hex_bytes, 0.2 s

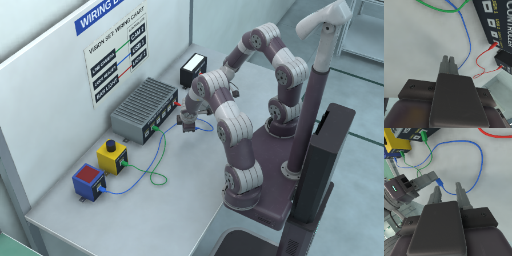R 83 1363 1470, -48 79 -38, 40 58 71, 38. L 9 1408 1397, -3 92 40, -7 -40 91, 3. Base. Camera 2312, 1 71 70, 100 -2 0

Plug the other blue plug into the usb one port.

7EA67892990285484698D8C67C87F46CF7009FAFFF800800800
